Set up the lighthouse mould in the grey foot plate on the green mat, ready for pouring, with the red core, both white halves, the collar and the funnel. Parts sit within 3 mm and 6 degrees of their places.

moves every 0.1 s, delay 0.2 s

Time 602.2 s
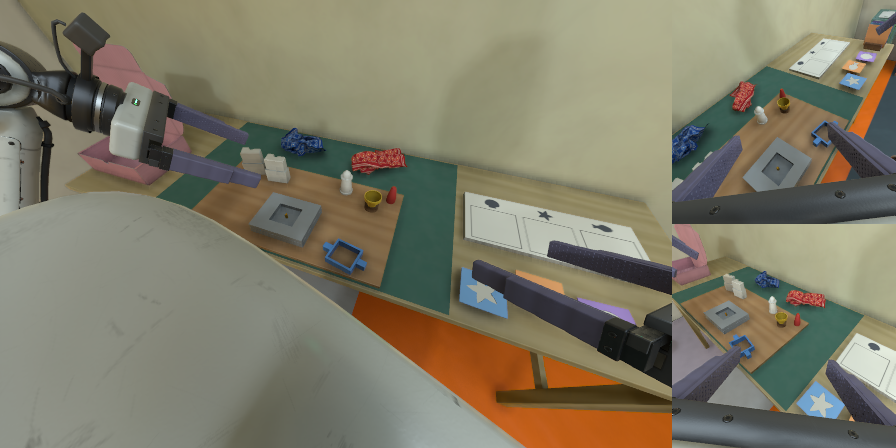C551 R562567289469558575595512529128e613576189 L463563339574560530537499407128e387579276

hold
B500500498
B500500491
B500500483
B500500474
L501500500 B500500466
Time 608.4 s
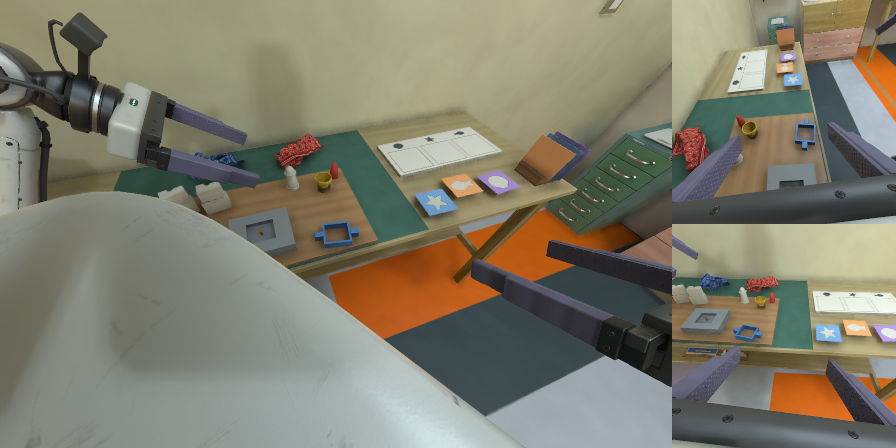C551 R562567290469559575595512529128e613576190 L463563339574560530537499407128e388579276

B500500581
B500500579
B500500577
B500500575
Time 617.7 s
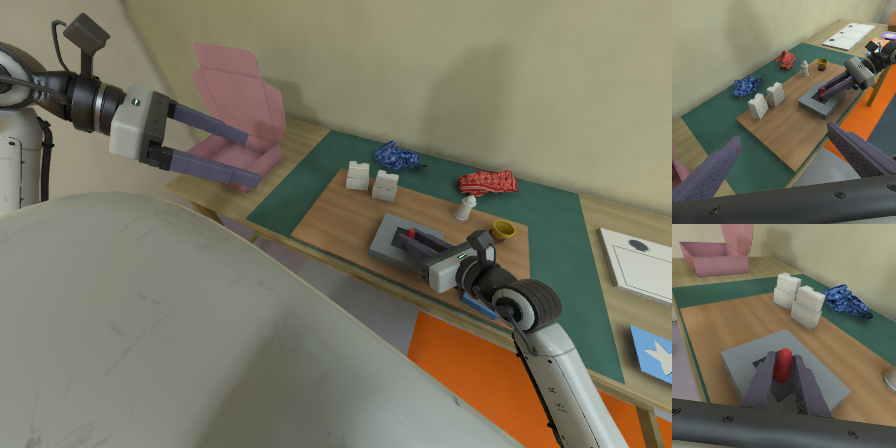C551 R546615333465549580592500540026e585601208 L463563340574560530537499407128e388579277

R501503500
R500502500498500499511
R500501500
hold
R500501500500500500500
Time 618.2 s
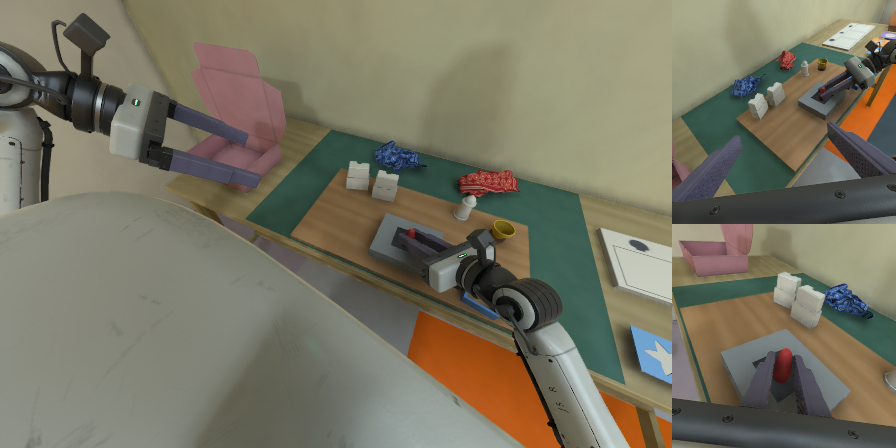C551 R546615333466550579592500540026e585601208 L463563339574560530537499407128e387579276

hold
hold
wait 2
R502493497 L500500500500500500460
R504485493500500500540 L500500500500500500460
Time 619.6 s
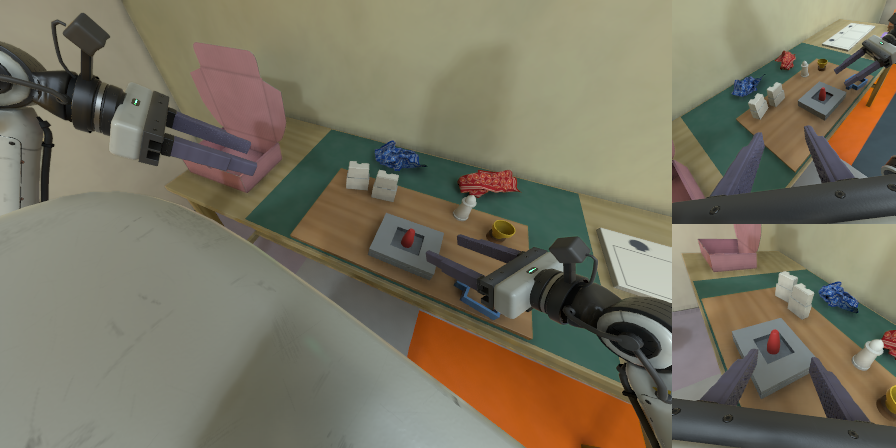C551 R565605313460556572587499549077e602590192 L463563340574560530537499407061e387579276

R508506494
hold
hold
hold
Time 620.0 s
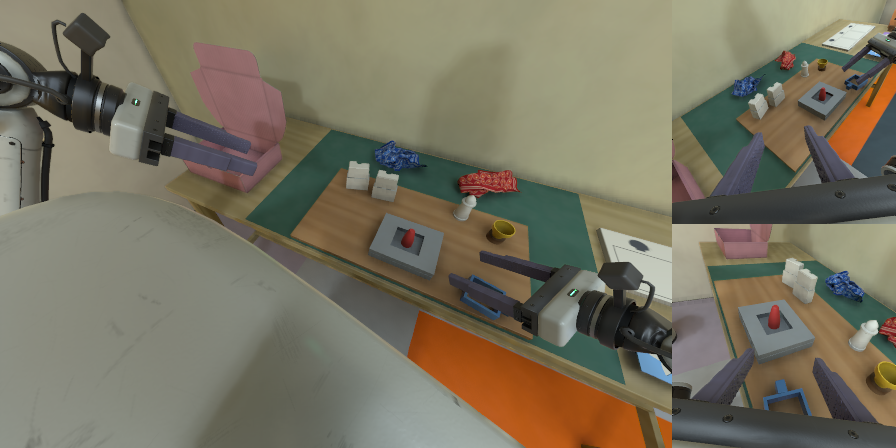C551 R571607307456558569584500554097e604588188 L463563340574560530537499407061e387579276

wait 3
L501500500
L503500501500501499500
L505500502499502498500e502504504
L507501502498502497500e505506507
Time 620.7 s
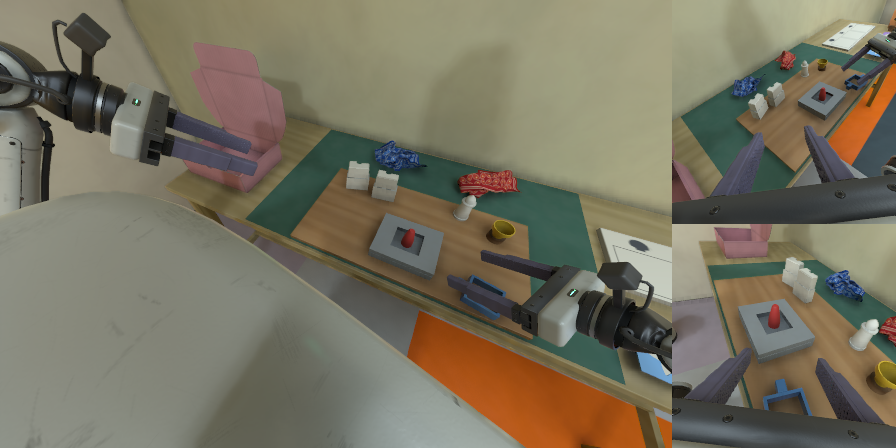C551 R571608307456558569584500554097e604588188 L464563340575560529537499407061e388579277

L509501503498503496500e506506507
L511501504499504495500e507506508
L513501504498505495500e507507509
L515501504498505494500e509507512
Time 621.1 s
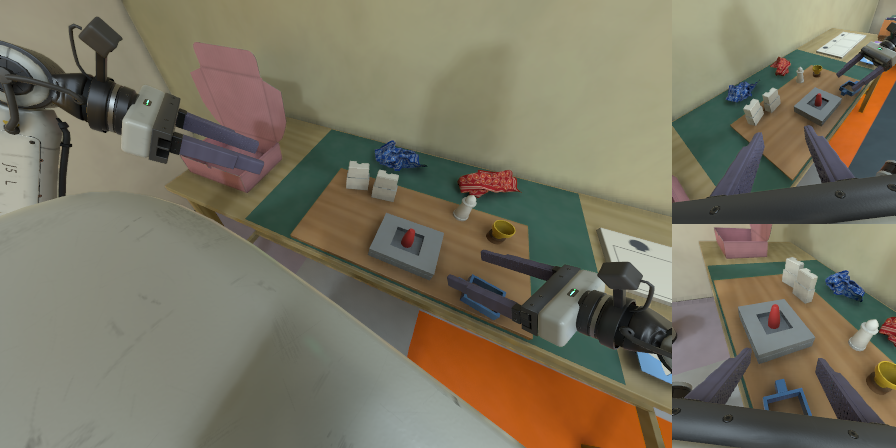C551 R571607307456558569584500554097e604588188 L468564341580556524532495405061e390581280

L518501505498506494500e510508513
L520502505497506494500e512508515
L522501506497507493500e513508516
L524501505497508493500e514508517
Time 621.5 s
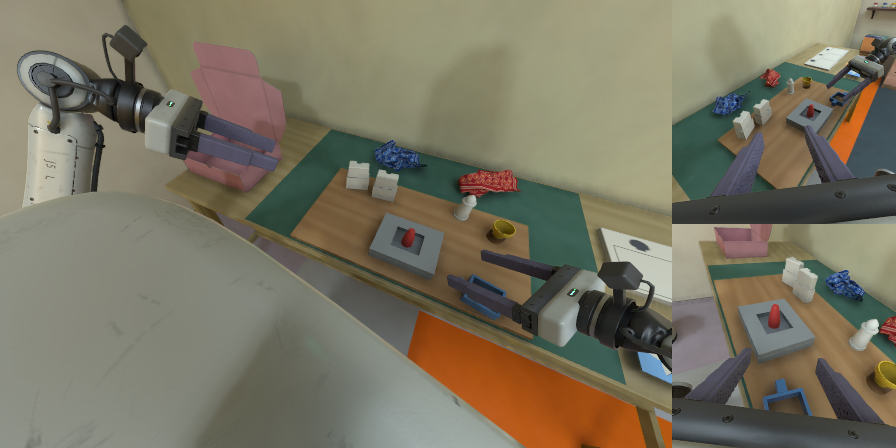C551 R571607307456558569584500554097e604588188 L475564343586549514523488403061e394584286

L527502504497508494500e516507519
L529502504497509494500e517506520
L531502504498509494500e517504521
L533502503498509495500e518503522
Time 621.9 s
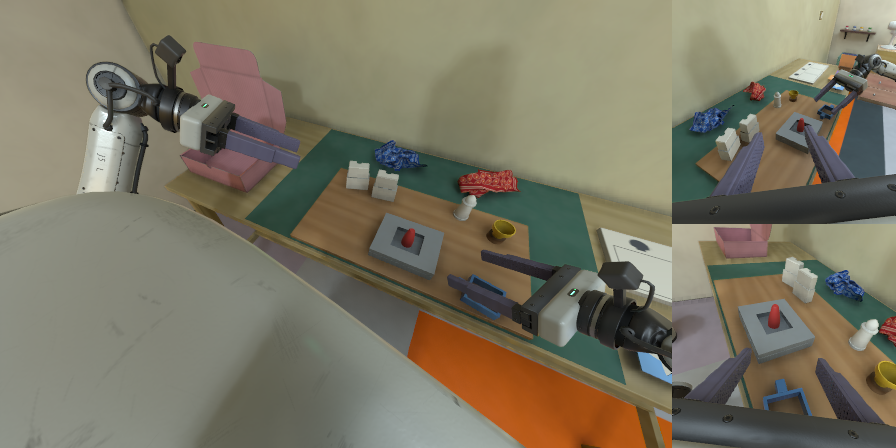C551 R571607307456558569584500554097e604588188 L487565345591540500508482402061e401587294

L535503501498510496500e520502523
L536503500498510496500e521500523
L537504499498510497500
L538505498498510498500
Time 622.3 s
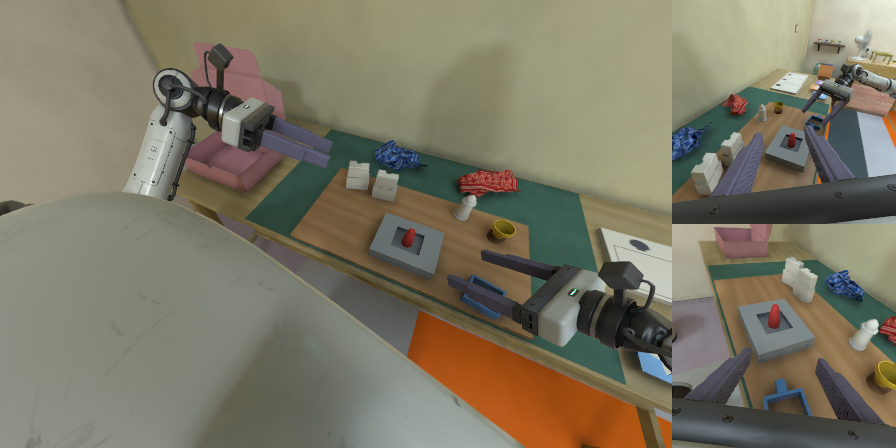C551 R571607307456558569584500554097e604588188 L503566346593534484491478403061e410588305

L537506497499510500500
L537507496500510501500e520491524
L536508496501509501500e518488523
L534510497501509502500e518486522
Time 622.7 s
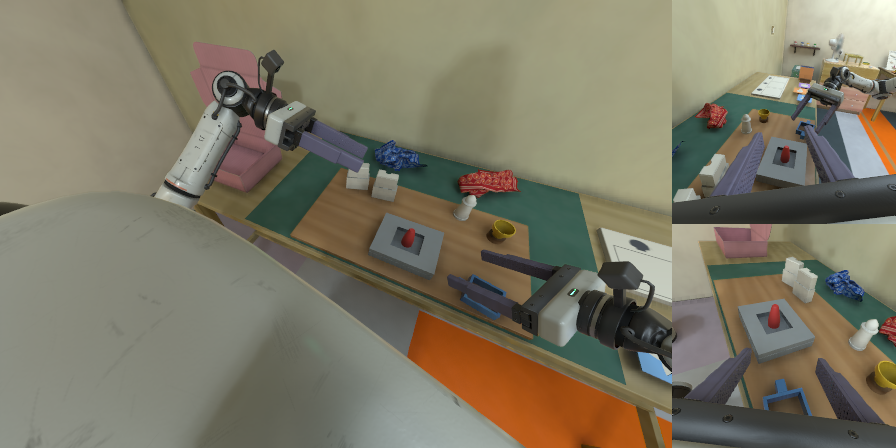C551 R571607307456558569584500554097e604588188 L520569344589533468475477406061e419585316

L531513497502508504500e519485521
L529514498503507505500e517483520
L526516499504506506500e516482519
L522517502504505507500e515480518
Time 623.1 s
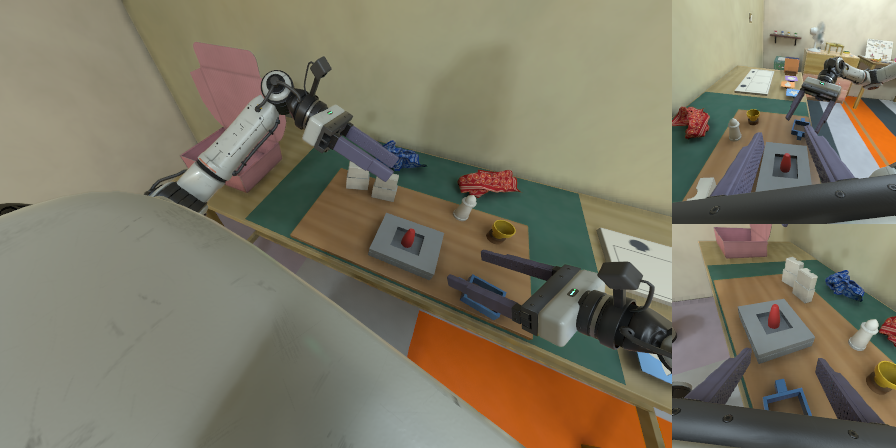C551 R571607307456558569584500554097e604588188 L534574343582539458464477410061e428578325

L518518504505505507500e514479517
L515519507506504508500e512478515
L511520510506502508500e511477514
L507519514507501508500e509477512
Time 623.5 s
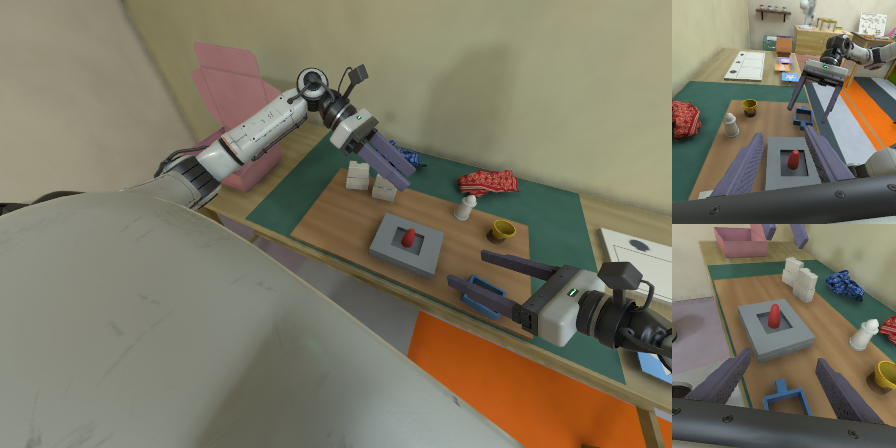C551 R571607307456558569584500554097e604588188 L543582345573551454459480411061e435569333

L503518517507501508500e508477511
L499517519507500509500e508477510
L496516521508500509500e506478508
L494514523508499508500e505478507
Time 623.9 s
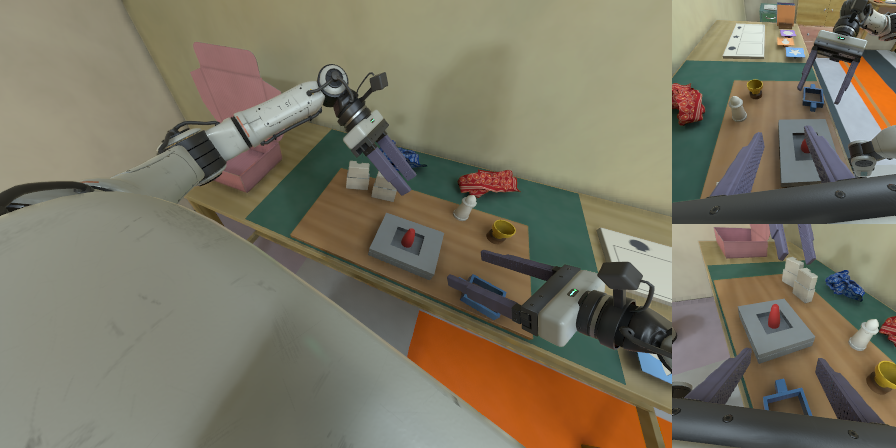C551 R571607307456558569584500554097e604588188 L544591352565564459460483410061e439559338

L492512525508498507500e504480506
L490510526508498507500e503480505
L489508526507498507500e503480504
L488505525507498506500e502484503
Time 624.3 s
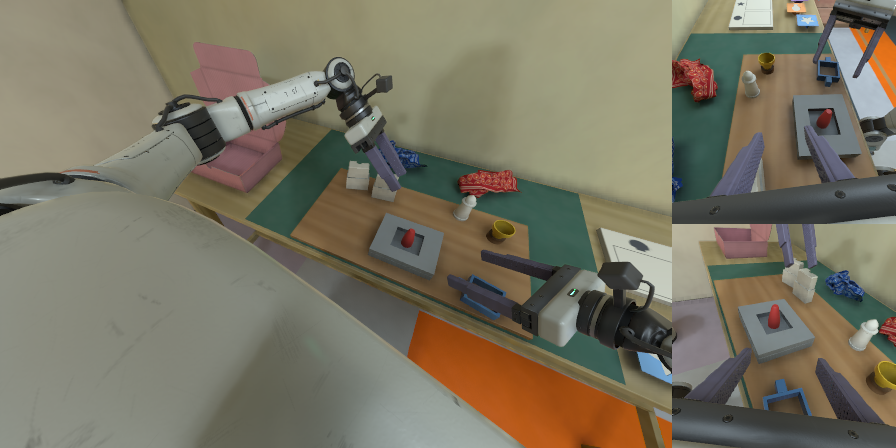C551 R571607307456558569584500554097e604588188 L541596363557576468463490408061e441550341

L488504523506498506500e502485502
L487503522506498505500e501486502
L488501520505498504500e501487502
L489501518504498504500e501488501
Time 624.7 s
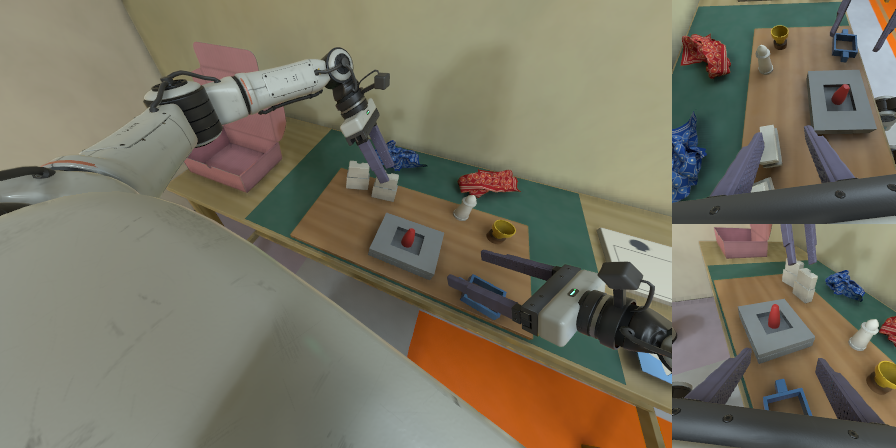C551 R571607307456558569584500554097e604588188 L535598373551583477466495406061e442543342

L491501515504498503500e500490501
L493500511503499502500
L494499508502499502500
L497500505
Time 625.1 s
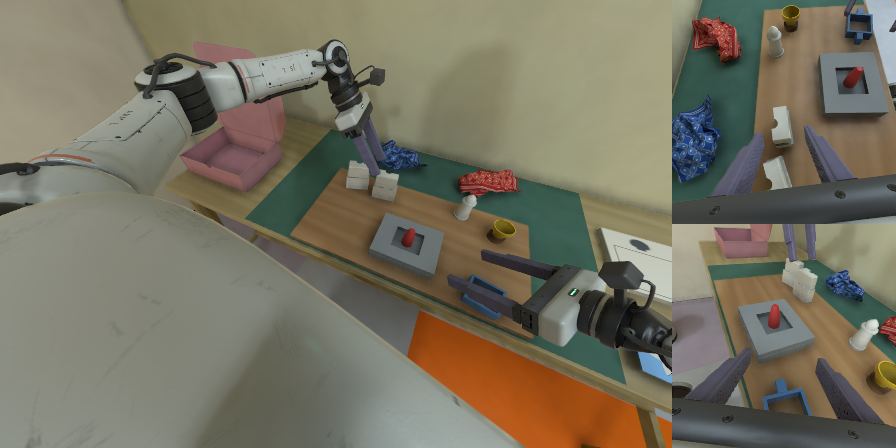C551 R571607307456558569584500554097e604588188 L531598380548586483469499405061e442539342

hold
hold
L500500500501500500500
hold
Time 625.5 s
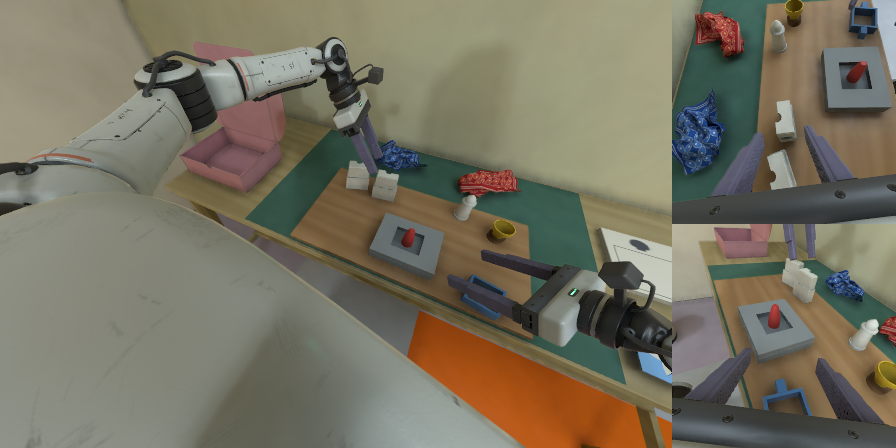C551 R571607307456558569584500554097e604588188 L530598381547587484469500405061e442538342

L500500500
L503506499
L506514498
L510522496
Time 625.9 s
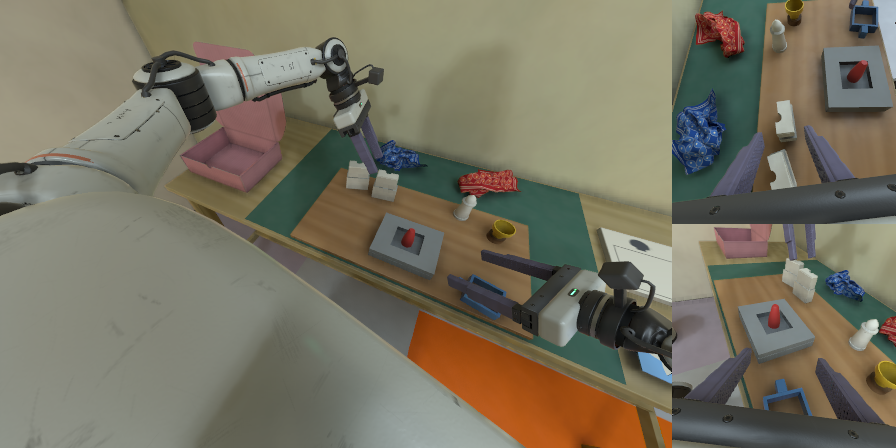C551 R571607307456558569584500554097e604588188 L531599381547587485469500405061e442539342

L512526495
L510522497
L507513498500500500463
L504505499
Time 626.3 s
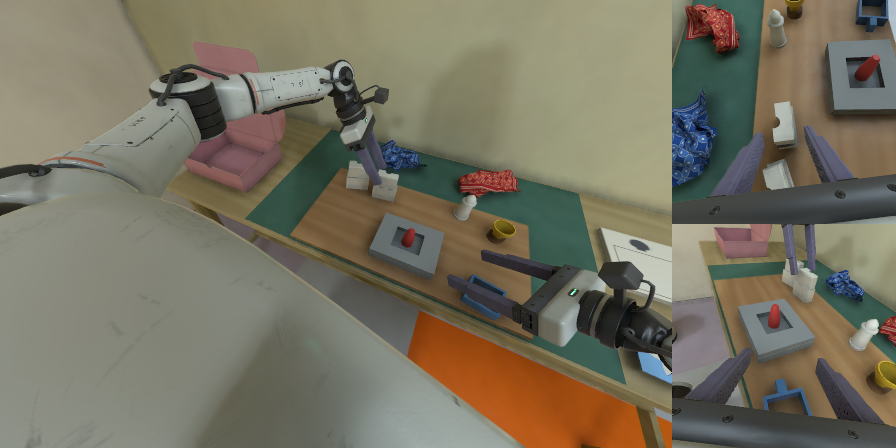C551 R571607307456558569584500554097e604588188 L535609379547587485469500405061e446543342

L501502500
L500501500
hold
hold
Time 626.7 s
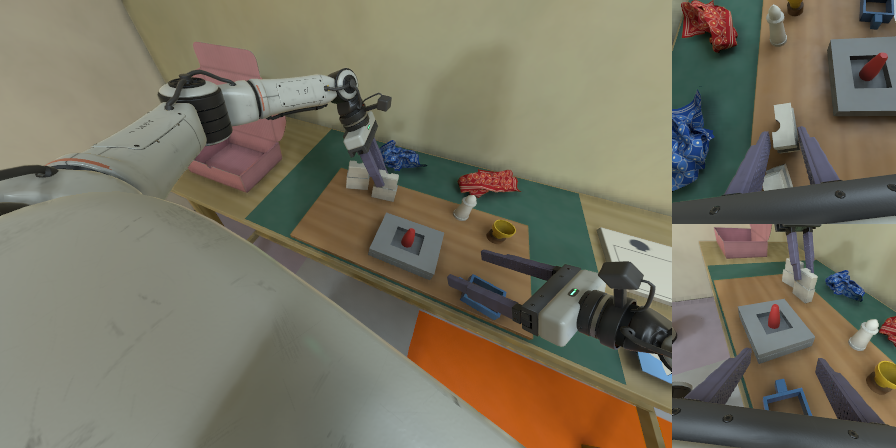C551 R571607307456558569584500554097e604588188 L536611379547587485469500405030e447544342

hold
L500500500500500500492
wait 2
L500495500500499501504
L501488500500497501500
L503475500501494502500
L504465500501490503500
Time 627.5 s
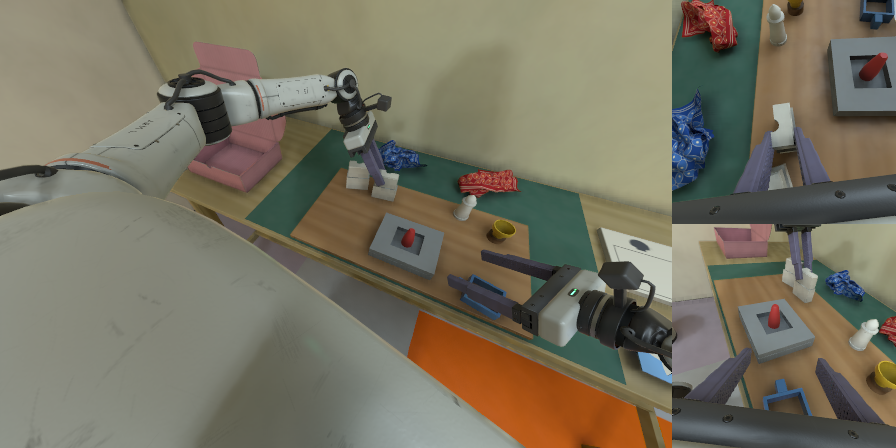C551 R571607307456558569584500554097e604588188 L536609379546588486470500405030e446543342

L506462500501486504500
L507463500500483505500
L507466499500482505500e506476500
L507471497500482504500e505477499
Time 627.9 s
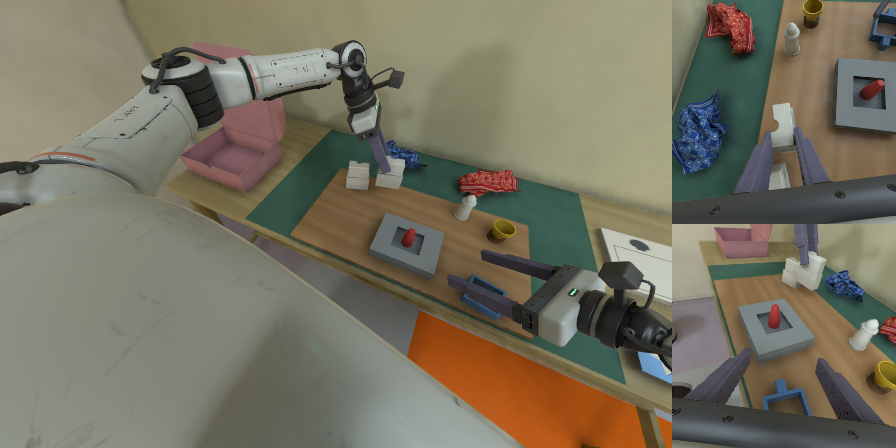C551 R571607307456558569584500554097e604588188 L538595379543590495488500401030e446534343

L507477495500482503500
L506483493499482502500
L505487492499481501500
L505489491500481501500
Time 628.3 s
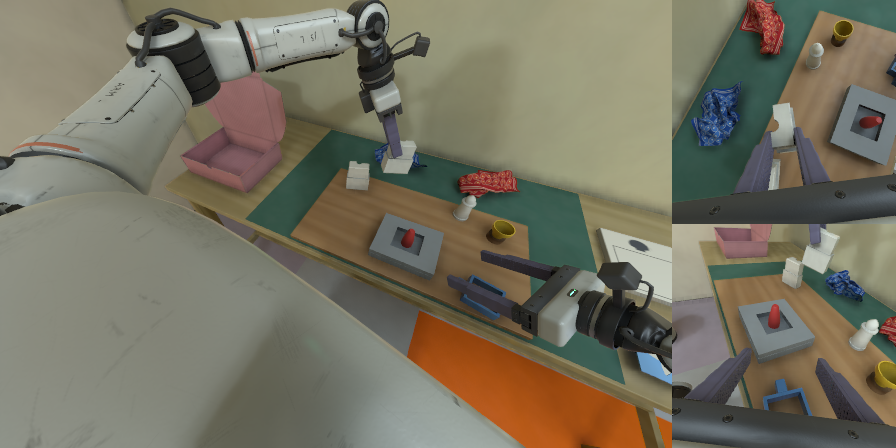C551 R571608307456558569584500554097e604588188 L541583378537593506515500401030e448526342

L506490490500481501500
L506492489499481500500
L505493489499482500500
L504494489500482500500
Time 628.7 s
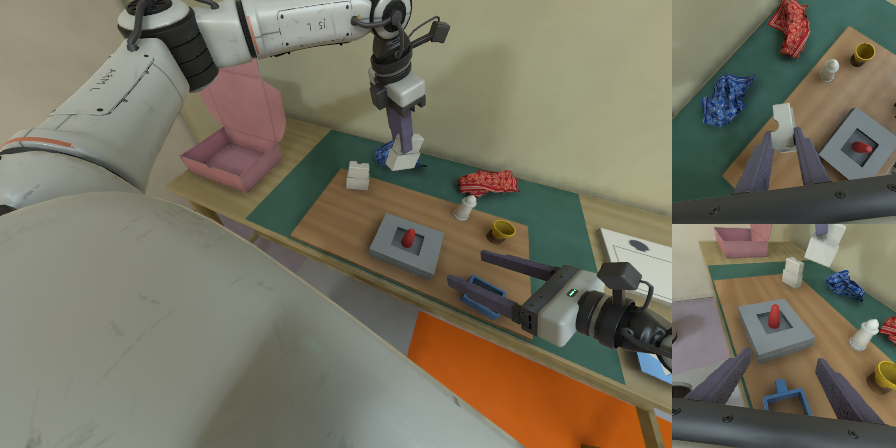C551 R571608307456558569584500554097e604588188 L544579374533593516543501410030e450521341

L505495488500481500500
L505496488500481500500
L504496488500481500500
L504497487500481499500
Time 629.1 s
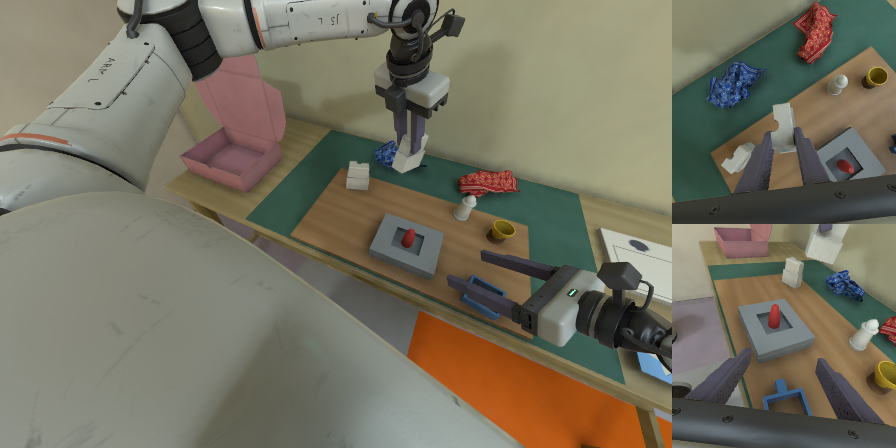C551 R571608307456558569584500554097e604588188 L546577368527593525567500426030e454518341

L504498487500482499500
L504498487501482500500e517489495
L504498486501481500500
L504498486501481500500
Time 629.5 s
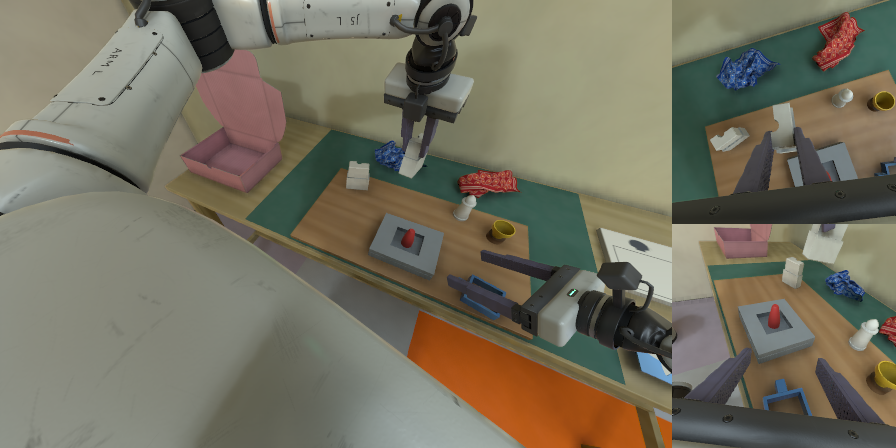C551 R571608307456558569584500554097e604588188 L548576363519593532585500448030e461514339

L504499487501481499500
L504500487501481499500
L503500486500482500500
L503501486501482500500
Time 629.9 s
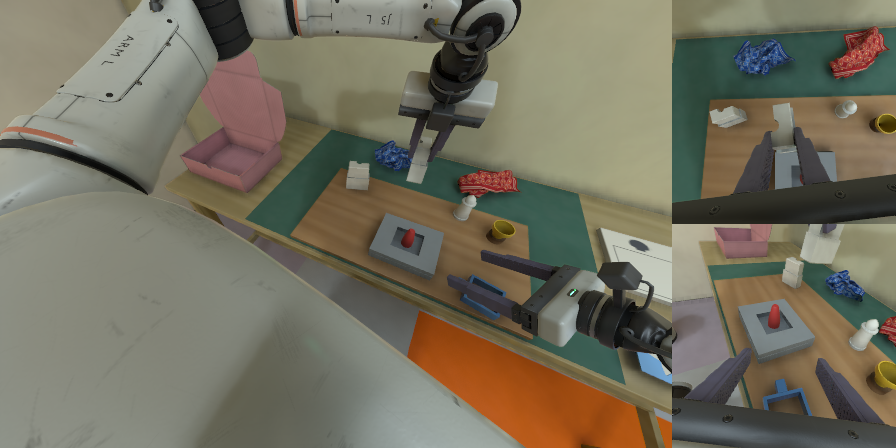C551 R571608307456558569584500554097e604588188 L549575357509592538597500475030e469511336

L503502486501481500500
L503502486501481500500
L503503486501482500500
L502504486502482500500
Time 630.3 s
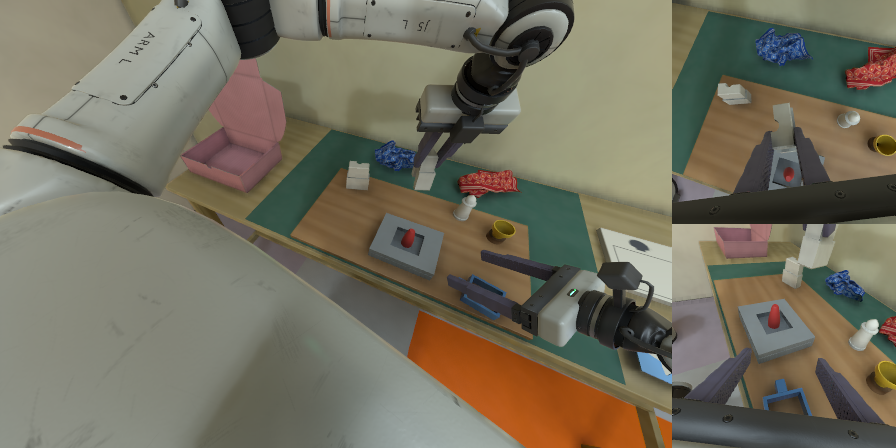C551 R571608307456558569584500554097e604588188 L551576351498592540600501503030e479510333

L502505487502482500500
L502506487501481500500
L502507487501481500500
L502508487501482501500
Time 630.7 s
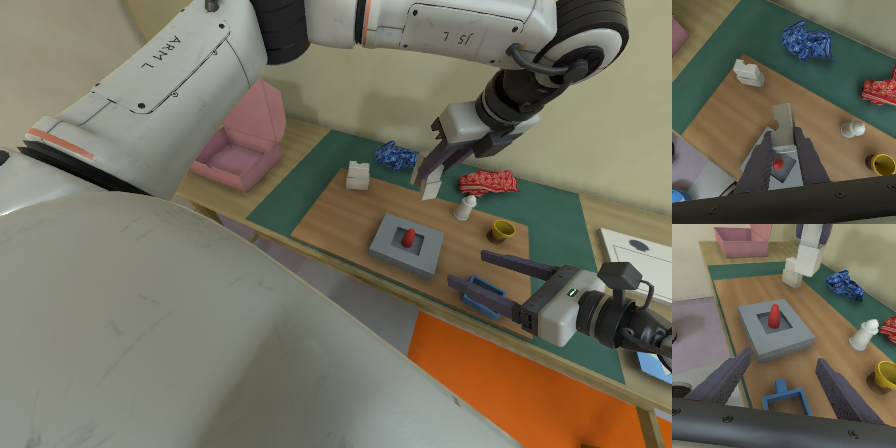C551 R571608307456558569584500554097e604588188 L552578345487591539595500531030e488511329

L501510487501482501500
L501511488502482501500
L500513488502482501500e518505488
L500516488502482501500e517501486
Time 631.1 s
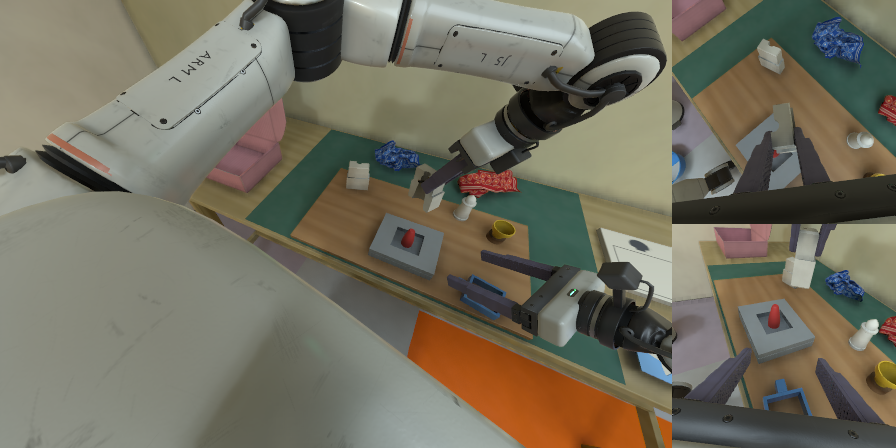C551 R571608307456558569584500554097e604588188 L552582339475590535582501557030e496515324

L500519490502482501500e517507488
L499522491501482501500e516515491
L497526493501483502500
L497526494502485502500
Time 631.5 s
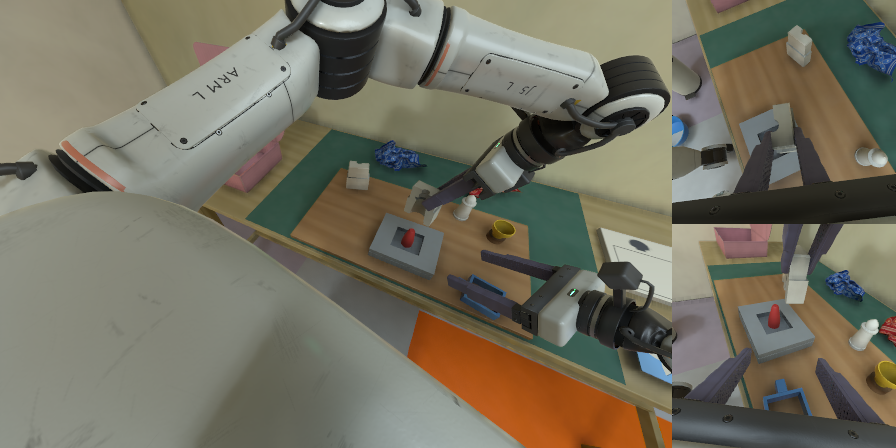C551 R571608307456558569584500554097e604588188 L552590334463588529563500578030e504518319

L498520496502489501500
L499513498501494501500
L499506500500497500500
hold
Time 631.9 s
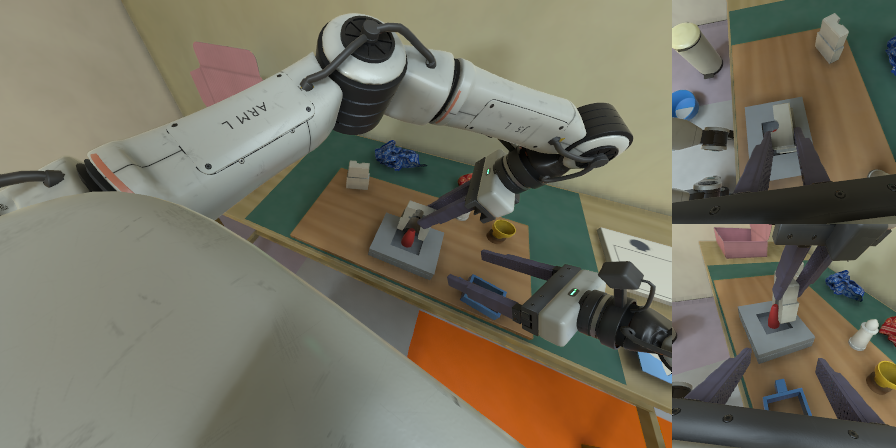C551 R571607307456558569584500554097e604588188 L551599332456587522546500589030e508525317

L500499500500500500500
hold
L500500499
L501501498
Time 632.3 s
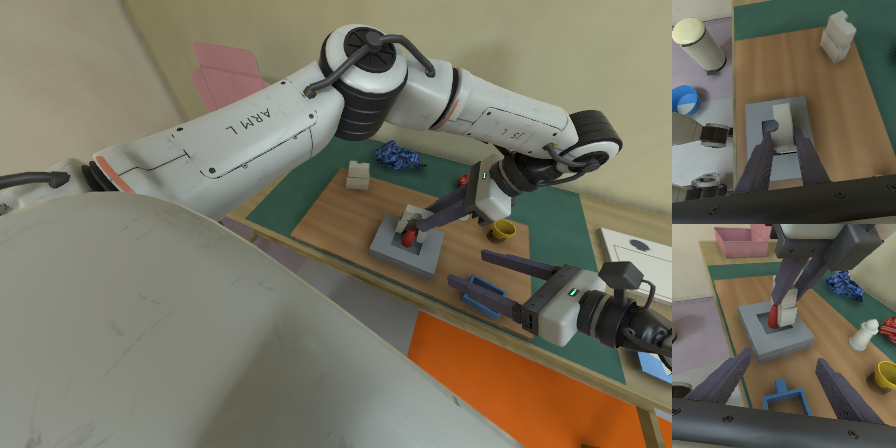C551 R571607307456558569584500554097e604588188 L551600332456587522544500590030e508525317

L501503498500500501500
L501504499
L500505500
L500505500
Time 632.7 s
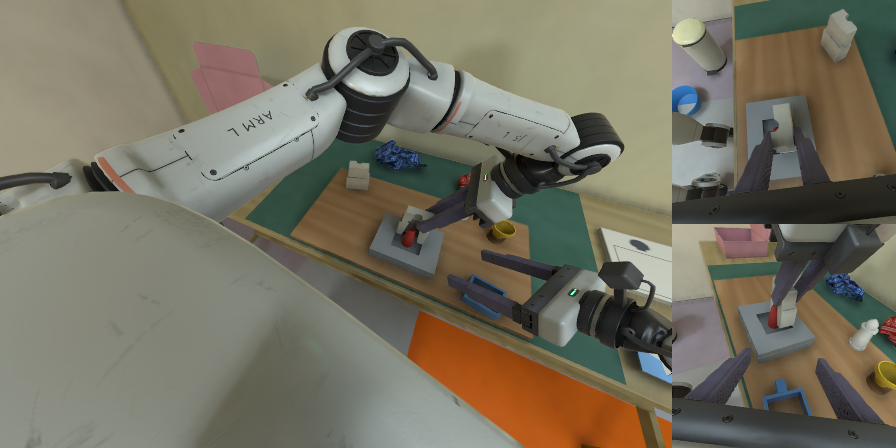C551 R571607307456558569584500554097e604588188 L551602331455587521544501590030e509527316

L500505500
L500505500
L500506500
L500505500
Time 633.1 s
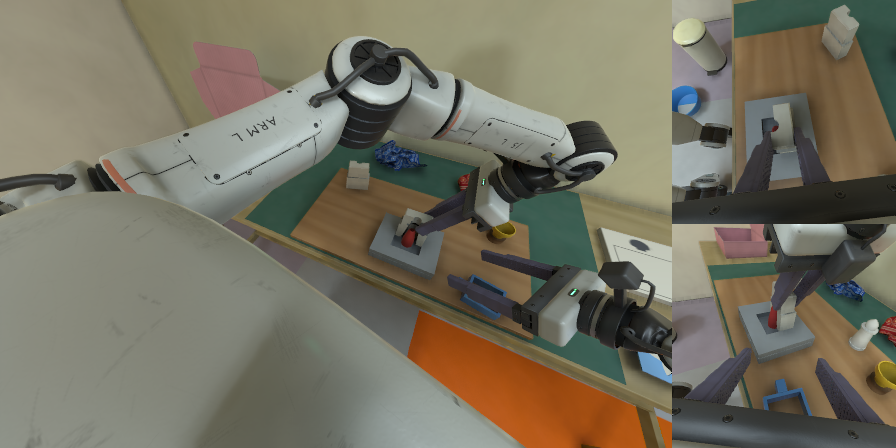C551 R571607307456558569584500554097e604588188 L551604331455587521544501590030e509528316

L500503500
hold
L500501500
hold
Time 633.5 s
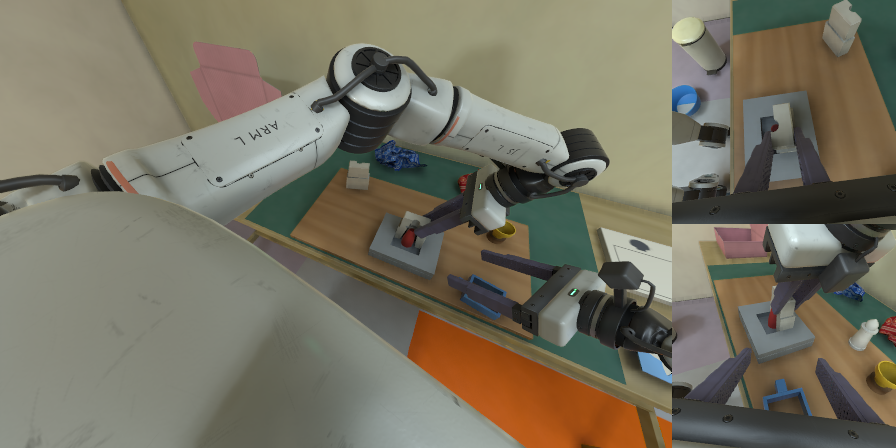C551 R571607307456558569584500554097e604588188 L551606331455587521544501590030e509529316

hold
L500501500500500500520
hold
hold
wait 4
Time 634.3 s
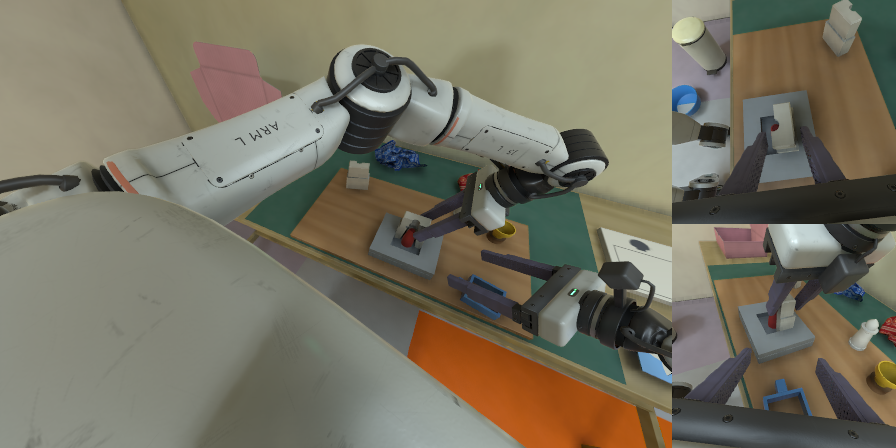C551 R571607307456558569584500554097e604588188 L551606331455587521544501590050e509529316

hold
L502494500
L504486499499502499500
L504475497499506498500
L501468498498510497540
L496469500497514496540
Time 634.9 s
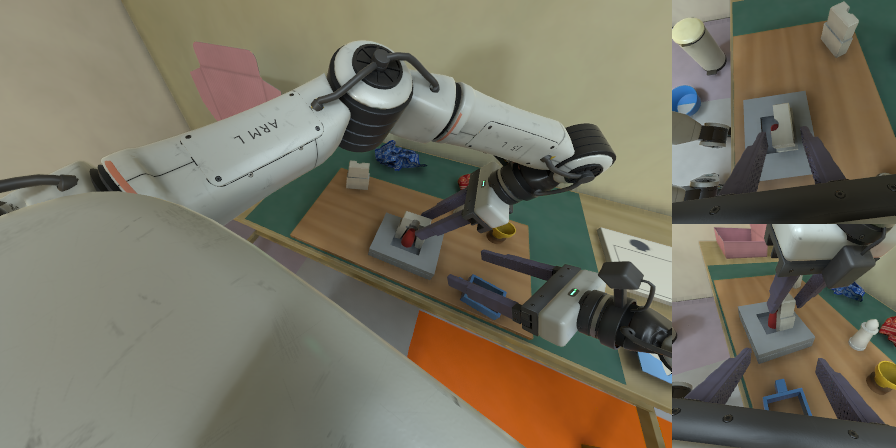C551 R571607307456558569584500554097e604588188 L552602331456587522546501589050e508525316

L491474503497517496540
L486479507498518497540
L483484512498518498531
L480488518499518500500
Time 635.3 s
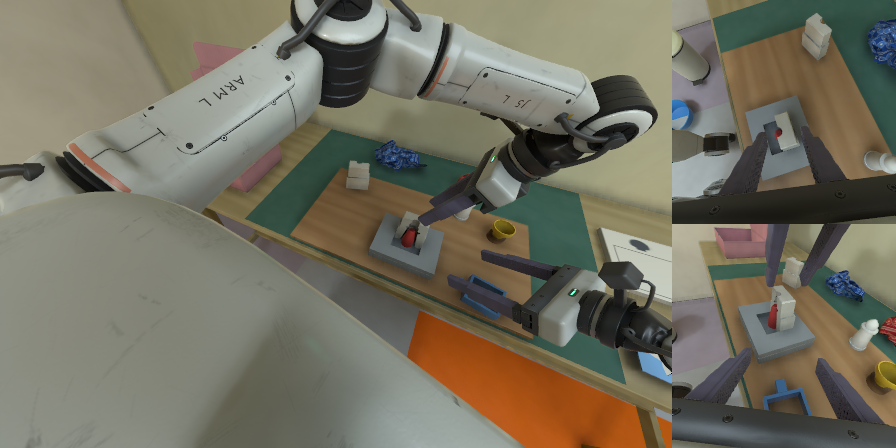C551 R571607307456558569584500554097e604588188 L550589332467590528565500576071e497514324

L478490523501518502500
L477493527504518503500
L476495531505517503500
L475496534506517503500
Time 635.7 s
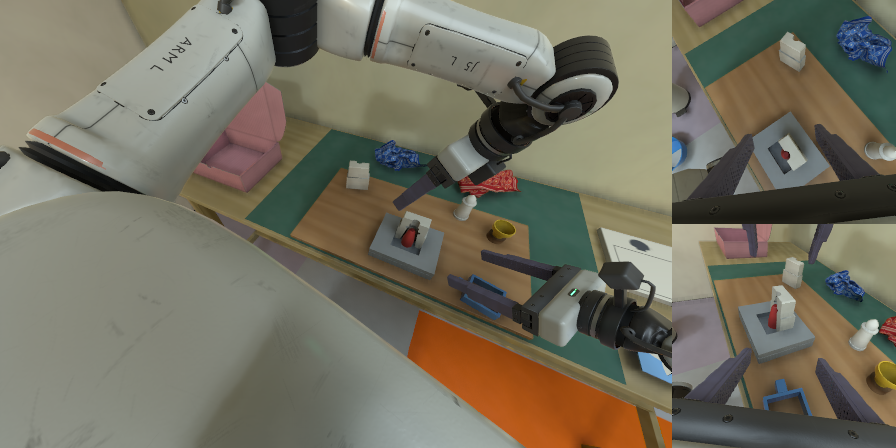C551 R571607307456558569584500554097e604588188 L541584340476590536584500554091e483509331

L474497535507517503500
L475498536508516503500
L476500537509516503500
L478504537510515502500e465499506
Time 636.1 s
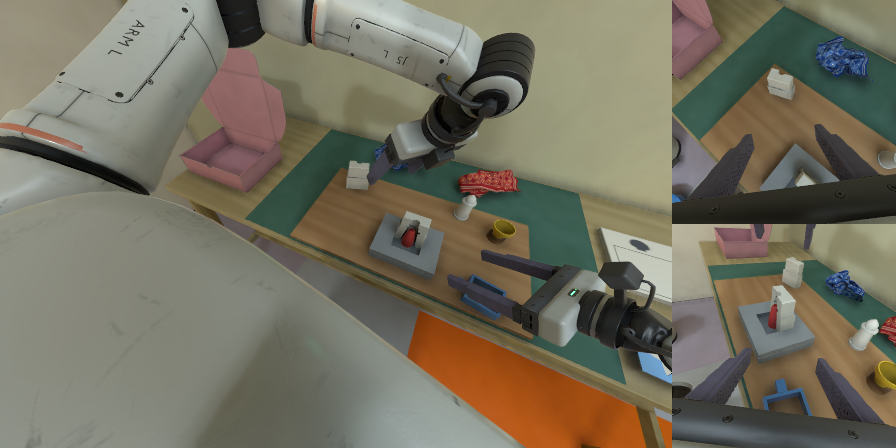C551 R571607307456558569584500554097e604588188 L530582355484585551595500530091e467507336

L480508536511515501500
L483514535511515501500
L487521533512514500500
R500500500 L493528527512512500500e481528508
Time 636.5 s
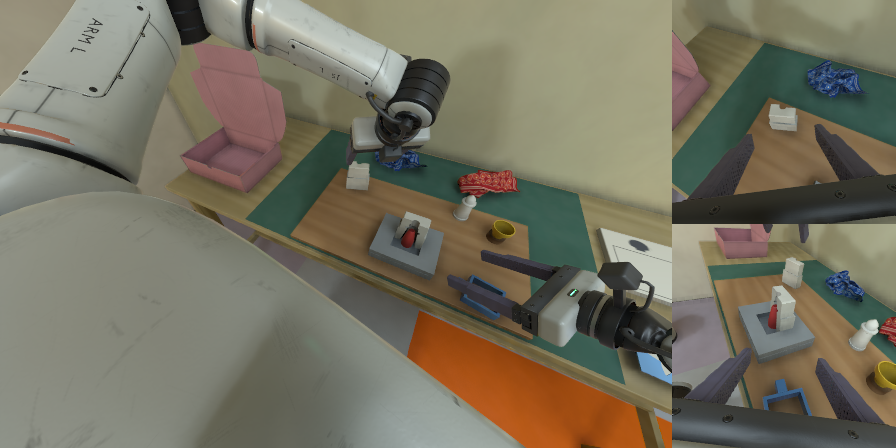C551 R571608307456558569584500554097e604588188 L520585372496575566600500506091e451509338

L499531521511509499500
L502526514508506499500
L503516507505503499500
L501507502
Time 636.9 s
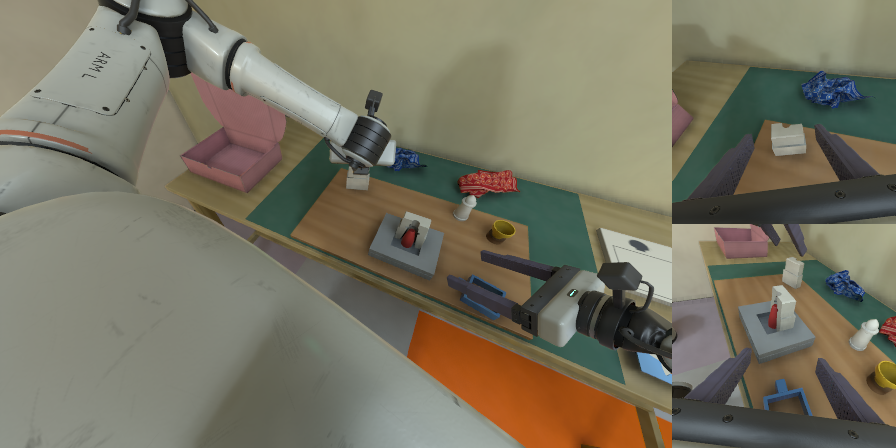C551 R571608307456558569584500554097e604588188 L518598383508564577599500490091e447520341

hold
hold
L501505504
L502512508500500501500
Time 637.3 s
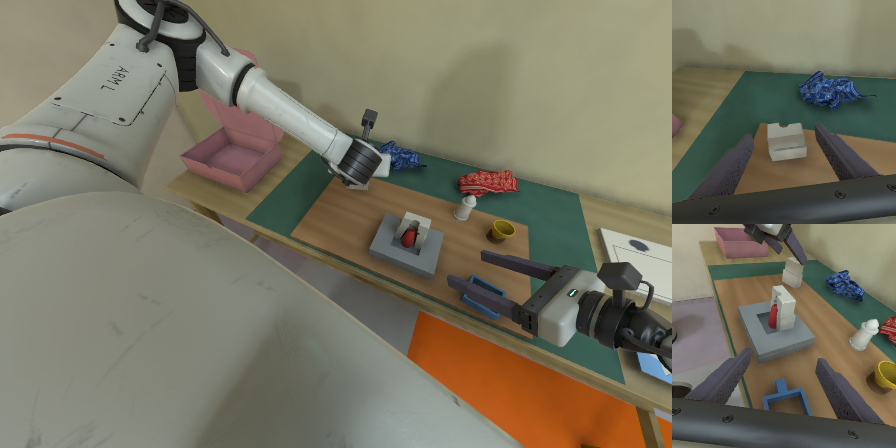C551 R571608307456558569584500554097e604588188 L518600384510561578599499488091e447522341

L502518510
L501520510
L501514508
L501507505500500500463
